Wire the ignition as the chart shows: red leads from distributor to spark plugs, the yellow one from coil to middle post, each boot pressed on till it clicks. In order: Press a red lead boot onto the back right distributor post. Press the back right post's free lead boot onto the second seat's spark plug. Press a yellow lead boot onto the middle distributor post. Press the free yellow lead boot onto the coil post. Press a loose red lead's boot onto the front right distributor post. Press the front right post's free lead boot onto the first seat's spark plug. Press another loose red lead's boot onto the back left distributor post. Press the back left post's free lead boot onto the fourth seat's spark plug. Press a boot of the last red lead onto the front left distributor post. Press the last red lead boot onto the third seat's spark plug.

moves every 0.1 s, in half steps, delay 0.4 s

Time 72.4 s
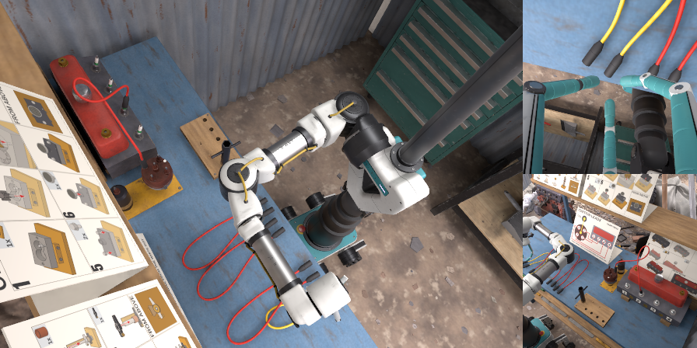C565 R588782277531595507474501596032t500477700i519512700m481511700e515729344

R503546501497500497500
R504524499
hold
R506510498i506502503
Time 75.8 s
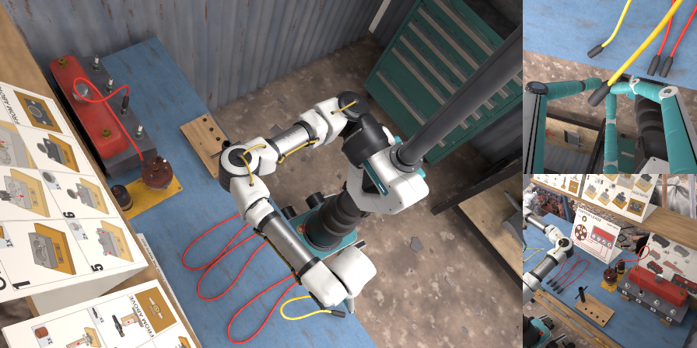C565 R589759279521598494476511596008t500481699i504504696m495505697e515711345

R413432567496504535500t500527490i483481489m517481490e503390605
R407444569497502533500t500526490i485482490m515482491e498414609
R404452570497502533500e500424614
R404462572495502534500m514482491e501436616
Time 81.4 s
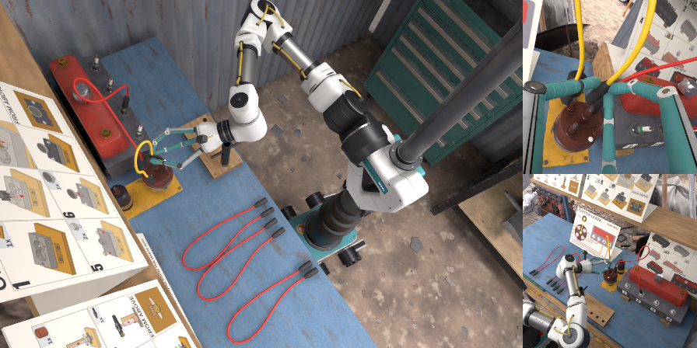C565 R455745368409536481480500598008t500479699i502502696m492502698e528714470

R499504503516494498500
R501504502516492498500
R501504502516494498500
R503506501512494498500
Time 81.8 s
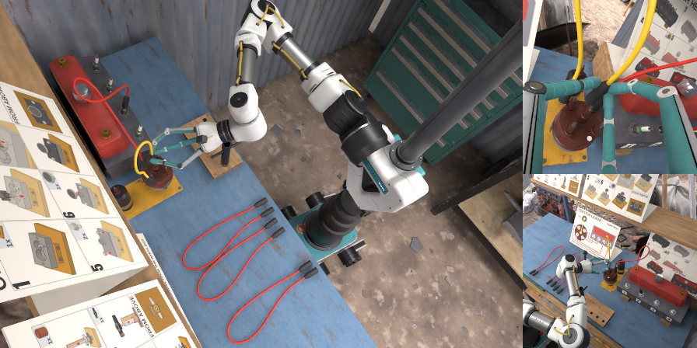C565 R455745368409537481479499598008t500479699i502502696m492502698e528714470

R502508499
R502510499
R504510499
R504510499
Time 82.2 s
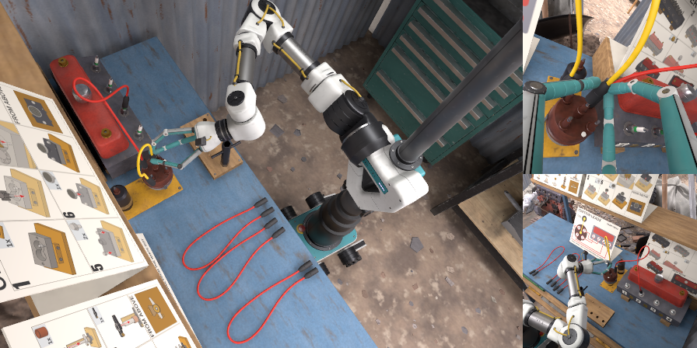C565 R454747368410539481475489596008t500479699i502502696m492502698e529715470

R504510499
hold
R504502499
hold
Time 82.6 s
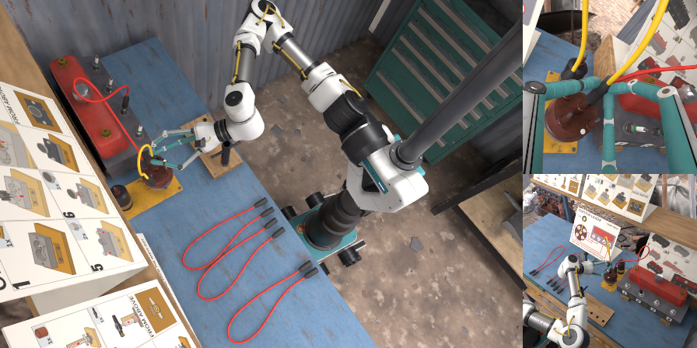C565 R454749369411541481473486595008t500479699i502502696m492502698e529715470

hold
hold
R502504499
R502510499
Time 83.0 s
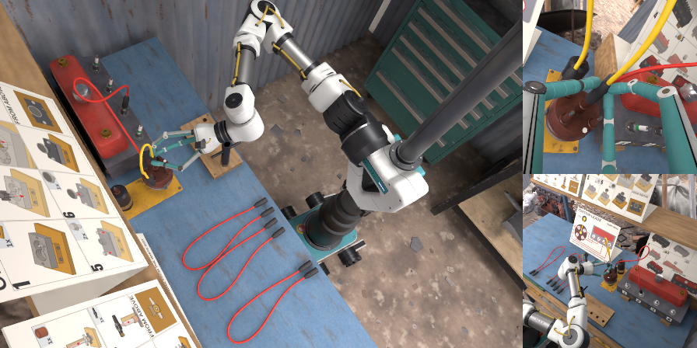C565 R454750369411541481473486595008t500479699i502502696m492502698e529716470

R502514499
R504516499
R504520499
R504526501t500531488i491481492m513482492
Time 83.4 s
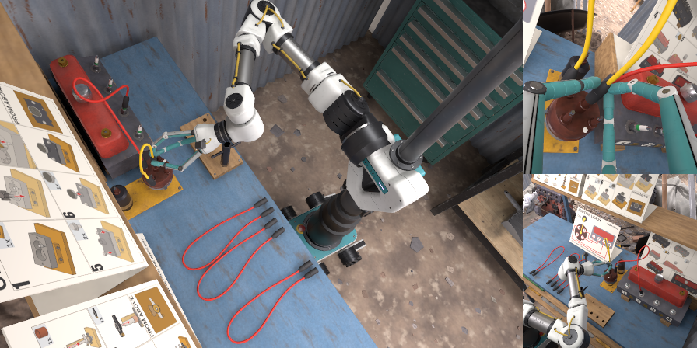C565 R454751369411541481473486595008t500479699i502502696m492502698e529716470

R503530501t500534486i487478490m517480490
R503530501t500536485i483476487m520478487
R503532501i481475486m521477487
R503534501m519477487
